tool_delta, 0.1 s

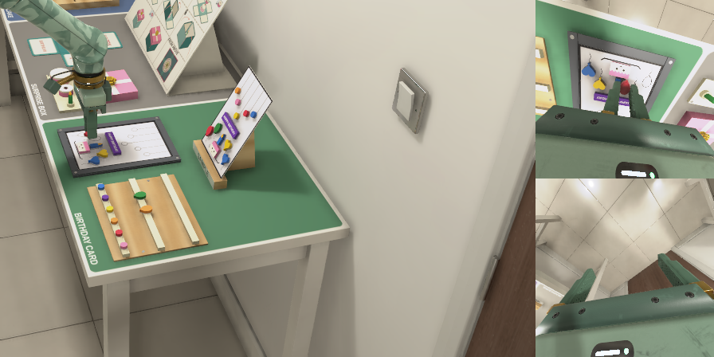R -68 895 517, 0 100 0, 14 0 99, 110. L -284 1074 1568, 1 100 -1, -38 1 93, 17. Base. Camera 1941, 6 60 80, 99 -10 0

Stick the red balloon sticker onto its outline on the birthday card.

R500500500 L505533502499500500495 B500500500
